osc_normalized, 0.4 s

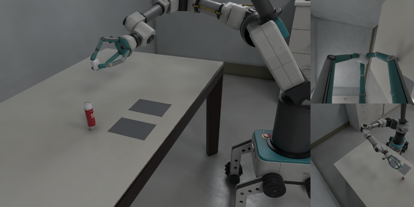R 769 195 855, 42 90 -10, -36 6 -93, 28, tips 0 -19 198, 18 11 199, -18 11 199. Base. Camera 380 1040 1194, 19 -85 -50, -98 -18 -6

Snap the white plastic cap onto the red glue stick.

[0.091, 0.363, -0.177, -0.001, 0.000, 0.396, 0.85, 0.000, 0.000, 0.000, -0.001, -0.004, -0.006, 0.000, 0.000, 0.000, 0.000, 0.000, 0.000]
